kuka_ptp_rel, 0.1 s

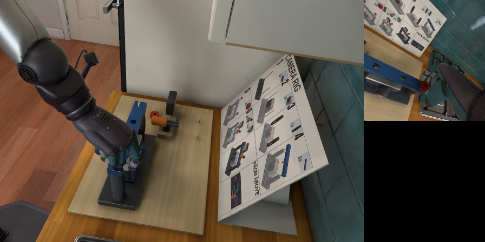R joints -13 32 -6 115 8 -4 -3, 542 72 162, -1 -1 -100, 100 6 -1, 37, tips 15 21 124, 24 73 125, 6 73 125, -10 40 66, -22 39 59. Torso joints 864. Camera 753 -268 643, -17 72 -68, 94 33 10

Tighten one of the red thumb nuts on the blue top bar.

PTP_REL {A1 8.06, A2 1.63, A3 8.05, A4 -0.70, A5 -4.80, A6 1.55, A7 -3.41}
GRIP(37.2)
